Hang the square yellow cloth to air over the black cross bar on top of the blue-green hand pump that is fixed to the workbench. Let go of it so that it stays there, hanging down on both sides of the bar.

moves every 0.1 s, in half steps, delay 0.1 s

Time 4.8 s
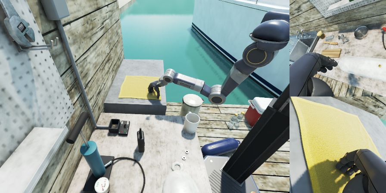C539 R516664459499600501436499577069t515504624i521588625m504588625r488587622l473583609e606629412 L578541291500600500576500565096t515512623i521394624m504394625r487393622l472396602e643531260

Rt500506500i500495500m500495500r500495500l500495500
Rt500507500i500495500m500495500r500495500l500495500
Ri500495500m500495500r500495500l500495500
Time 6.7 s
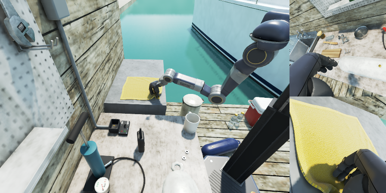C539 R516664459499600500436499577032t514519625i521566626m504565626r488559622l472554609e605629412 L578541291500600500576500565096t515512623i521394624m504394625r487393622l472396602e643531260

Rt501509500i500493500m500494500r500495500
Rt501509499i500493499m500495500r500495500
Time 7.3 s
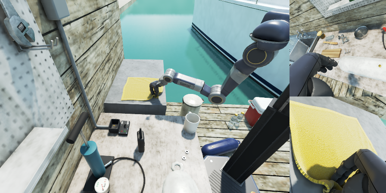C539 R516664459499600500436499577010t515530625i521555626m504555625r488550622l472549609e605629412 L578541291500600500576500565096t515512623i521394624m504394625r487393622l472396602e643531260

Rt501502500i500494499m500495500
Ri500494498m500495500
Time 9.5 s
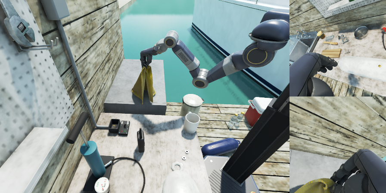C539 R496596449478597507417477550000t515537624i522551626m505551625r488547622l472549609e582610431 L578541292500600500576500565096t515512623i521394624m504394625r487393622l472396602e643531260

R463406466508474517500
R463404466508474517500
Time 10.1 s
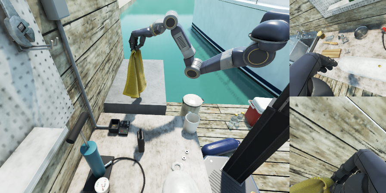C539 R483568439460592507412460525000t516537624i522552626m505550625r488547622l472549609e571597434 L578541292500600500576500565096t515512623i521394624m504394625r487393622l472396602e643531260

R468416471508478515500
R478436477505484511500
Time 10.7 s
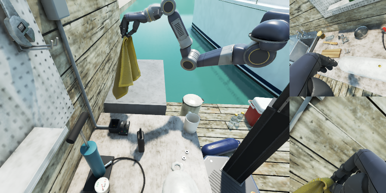C539 R475551433451587504413451508000t516538624i522552626m505550625r488547622l472549609e564585435 L578541292500600500576500565096t515512623i521394624m504394625r487393622l472396602e643531260

Rm501485491
hold
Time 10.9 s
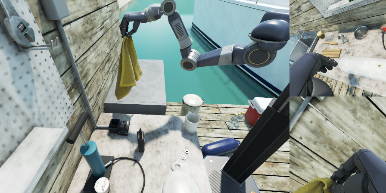C539 R475551433450587505414450508000t516538624i522552626m505550625r488547622l472549609e564585435 L578541292500600500576500565096t515512623i521394624m504394625r487393622l472396602e643531260

hold
R506498500
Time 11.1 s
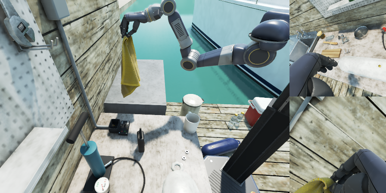C539 R475551433450587505414450509000t516538624i522552626m503550625r488547622l472549609e564585435 L578541292500600500576500565096t515512623i521394624m504394625r487393622l472396602e643531260

R508498500
hold
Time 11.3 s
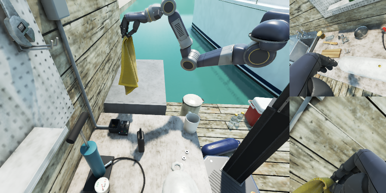C539 R475551433450587505414450508000t516538624i522552626m503550625r488547622l472549609e564585435 L578541292500600500576500565096t515512623i521394624m504394625r487393622l472396602e643531260

hold
hold
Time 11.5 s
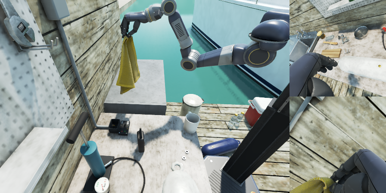C539 R476551433450587505414450509000t516538624i522552626m503550625r488547622l472549609e564585435 L578541292500600500576500565096t515512623i521394624m504394625r487393622l472396602e643531260

hold
R492500475500498502500
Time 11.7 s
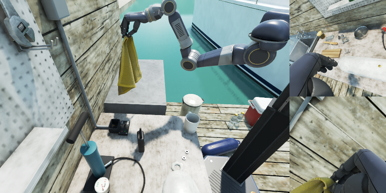C539 R476551433450587505414450509000t516538624i522552626m503550625r488547622l472549609e564585435 L578541292500600500576500565096t515512623i521394624m504394625r487393622l472396602e643531260

R479504448501498504500
R464506422501498506500
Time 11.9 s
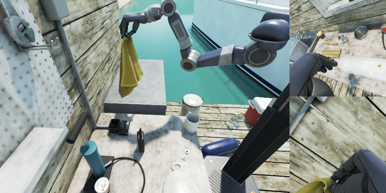C539 R474551429450586504414449508000t516538624i522552626m503550625r488547622l472549609e564585434 L578541292500600500576500565096t515512623i521394624m504394625r487393622l472396602e643531260

R457508410500498508500
R454510404500498508500e477502458
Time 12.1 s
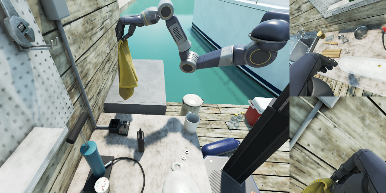C539 R469552420448585504415447507000t516538624i522552626m503550625r488547622l472549609e561586430 L578541292500600500576500565096t515512623i521394624m504394625r487393622l472396602e643531260

R454510404500496508500
R456508406502496508500
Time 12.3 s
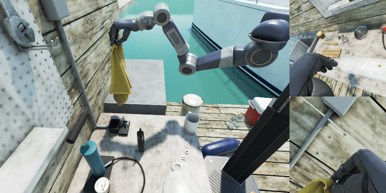C539 R463554410445584504417445506000t516538624i522552626m503550625r488547622l472549609e559586425 L578541291500600500576500565096t515512623i521394624m504394625r487393622l472396602e643531260

R456508406502498508500
R456508404500498508500
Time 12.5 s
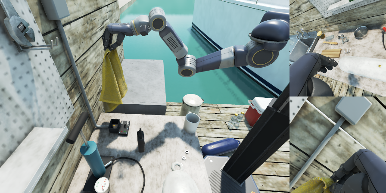C539 R458555399443582503418443505000t516538624i522552626m503550625r488547622l472549609e556586420 L578541292500600500576500565096t515512623i521394624m504394625r487393622l472396602e643531260

R456510404500496508500
R458510405500496508500e480486451
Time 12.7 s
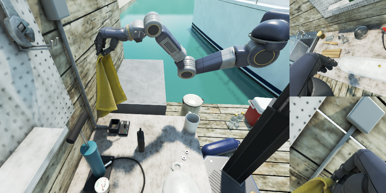C539 R452556389441581503419441504000t516538624i522552626m503550625r488547622l472549609e554586414 L578541292500600500576500565096t515512623i521394624m504394625r487393622l472396602e643531260

R462508406500496508500e482484453
R469508409500494506500
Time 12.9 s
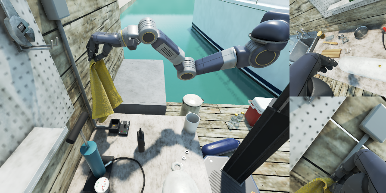C539 R447557378439579502421439503000t516538624i522552626m503550625r488547622l472549609e552584409 L578541291500600500576500565096t515512623i521394624m504394625r487393622l472396602e643531260

R474506410500492506500
R478508413500492506500
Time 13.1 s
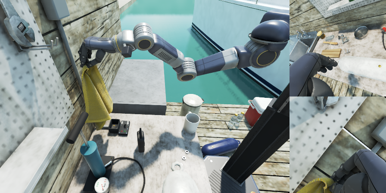C539 R443559368437578500422437501000t516538624i522552626m503550625r488547622l472549609e550582403 L578541292500600500576500565096t515512623i521394624m504394625r487393622l472396602e643531260

R483508414501492504500
R488508417501490504500
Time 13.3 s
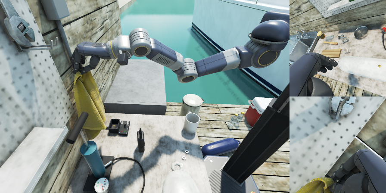C539 R441560358436577498423436498000t516538624i522552626m503550625r488547622l472549609e549581398 L578541292500600500576500565096t515512623i521394624m504394625r487393622l472396602e643531260

R492506418499490504500
R497504420499490502500
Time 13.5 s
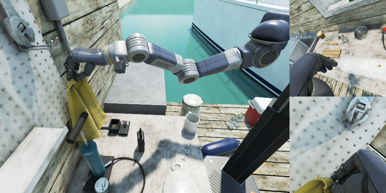C539 R439561349435576496424435495000t516538624i522553626m503550625r488547622l472549609e548579393 L578541292500600500576500565096t515512623i521394624m504394625r487393622l472396602e643531260

R499504422500488502500
R497506422501488504500
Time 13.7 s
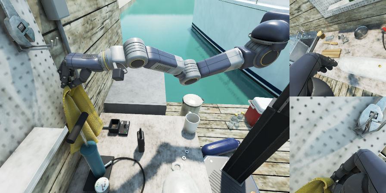C539 R438562340435576493425435492000t516538624i522553626m503550625r488547622l472549609e548578388 L578541292500600500576500565096t515512623i521394624m504394625r487393622l472396602e643531260

R500506424499488502500
R513506427499490502500
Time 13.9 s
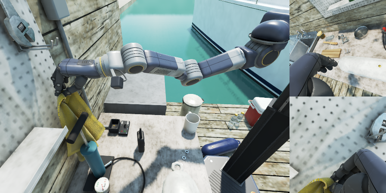C539 R437563331435575491426434489000t516538624i522553626m503549625r488547622l472549609e548576383 L578541292500600500576500565096t515512623i521394624m504394625r487393622l472396602e643531260

R527506436500490502500e502496477
R550506461500494500500
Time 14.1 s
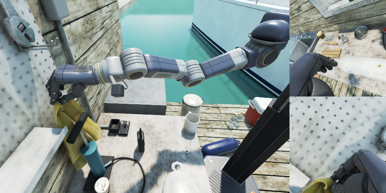C539 R439563323435575488427433486000t516538624i522553626m503549625r488547622l472549609e548574379 L578541292500600500576500565096t515512623i521394624m504394625r487393622l472396602e643531260

R569504487500498498500
R578504499501498496500
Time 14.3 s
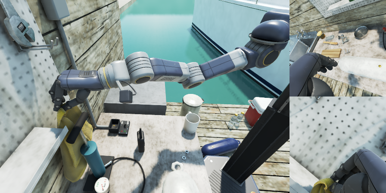C539 R444564320435575487427434485000t516538624i522553626m503549625r488547622l472549609e549576379 L578541291500600500576500565096t515512623i521394624m504394625r487393622l472396602e643531260

R579506503501500496500
R579512501500500494500
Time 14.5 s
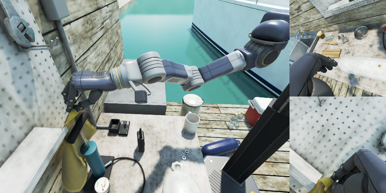C539 R453565320436576487426435484000t516538624i522553626m503549625r488547622l472549609e550582382 L578541292500600500576500565096t515512623i521394624m504394625r487393622l472396602e643531260

R576518500500500494500
R574526500502500493500
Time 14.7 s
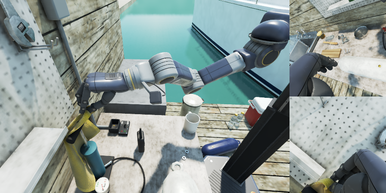C539 R461567320438577487425436484000t516538624i522553626m503549625r488547622l472549609e552587383 L578541292500600500576500565096t515512623i521394624m504394625r487393622l472396602e643531260

R570538499502500493500
R561548497502500493500e521540511
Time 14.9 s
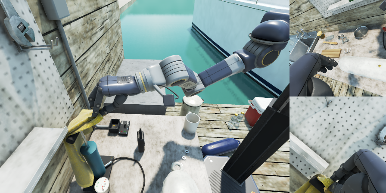C539 R468571320439578487423438484000t516538624i522553626m503549625r488547622l472549609e554592384 L578541291500600500576500565096t515512623i521394624m504394625r487393622l472396602e643531260

R553558497502500493500e523538511
R539566499502500491500e525538508
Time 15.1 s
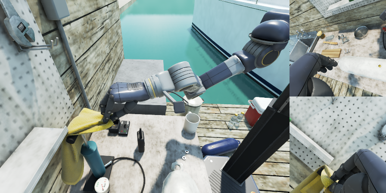C539 R474577319441580488422440484000t516538624i522553626m503549625r488547622l472549609e556597386 L578541292500600500576500565096t515512623i521394624m504394625r487393622l472396602e643531260

R524574498502500491500e524536506
R504576499502500491500e520528505
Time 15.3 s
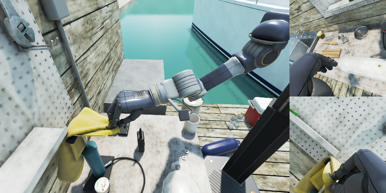C539 R478585319444582488420442483000t516538624i522553626m503549625r488547622l472549609e559601387 L578541292500600500576500565096t515512623i521394624m504394625r487393622l472396602e643531260

R490574500502500491500e516520504
R480572501502500491500e511514501
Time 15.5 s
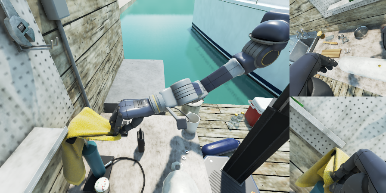C539 R477593319446584489418445483000t516538624i522553626m503549625r488547622l472549609e562605388 L578541292500600500576500565096t515512623i521394624m504394625r487393622l472396602e643531260

R476570502502500491500e508508500
R478558501500500494500e504504499
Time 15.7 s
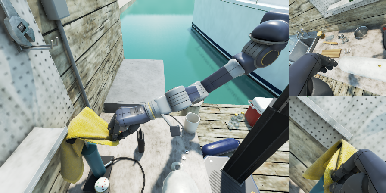C539 R474601320449585490417448483000t516538624i522553626m503549625r488547622l472549609e563606388 L578541292500600500576500565096t515512623i521394624m504394625r487393622l472396602e643531260

R484544500501500496500
R492524500
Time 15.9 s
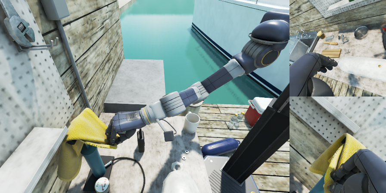C539 R472607320450586490416449483000t516538624i522553626m503549625r488547622l472549609e564607388 L578541292500600500576500565096t515512623i521394624m504394625r487393622l472396602e643531260

hold
R504500501
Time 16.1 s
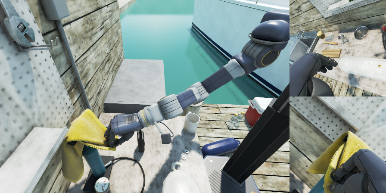C539 R471609320451587490415450482000t516538624i522553626m503549625r488547622l472549609e564607388 L578541292500600500576500565096t515512623i521394624m504394625r487393622l472396602e643531260

hold
hold
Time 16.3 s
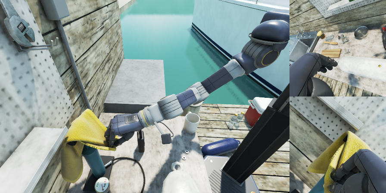C539 R471609320451587490415450482000t516538624i522553626m503549625r488547622l472549609e564607388 L578541292500600500576500565096t515512623i521394624m504394625r487393622l472396602e643531260

hold
hold
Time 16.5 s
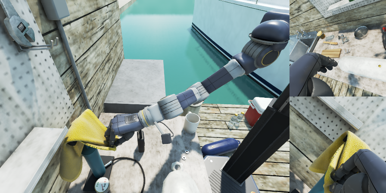C539 R471609320451587490415450482000t516538624i522553626m503549625r488547622l472549609e564607388 L578541292500600500576500565096t515512623i521394624m504394625r487393622l472396602e643531260

Rt507547468i495467481
Rt504535481i497479489m501495495r499506500l499505501
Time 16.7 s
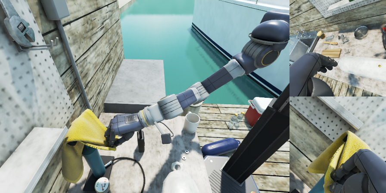C539 R471609320451587490415450482000t516538624i522553626m503549625r488547622l472549609e564607388 L578541292500600500576500565096t515512623i521394624m504394625r487393622l472396602e643531260

Rt500508496i499500497m501509499r500511500l499513501
Rt499490500i499512499m501515500r499522502l500521501
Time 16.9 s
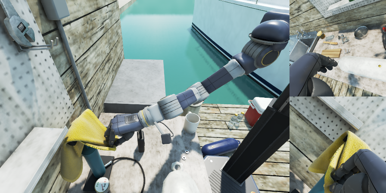C539 R471609320451587490415450482000t516539624i522554627m503551624r487550622l471552610e564607388 L578541292500600500576500565096t515512623i521394624m504394625r487393622l472396602e643531260

Rt499485501i499514499m501517501r500516500l501515499
Rt499483502i499512499m501514501
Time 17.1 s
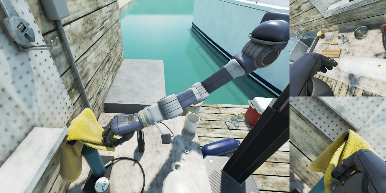C539 R471609320451587490415450482009t516537623i521560625m504560624r487563623l471565611e564607388 L578541292500600500576500565096t515512623i521394624m504394625r487393622l472396602e643531260

Rt500492501i500506499m500506500l501502499
Rt500499500i500501500m500500501
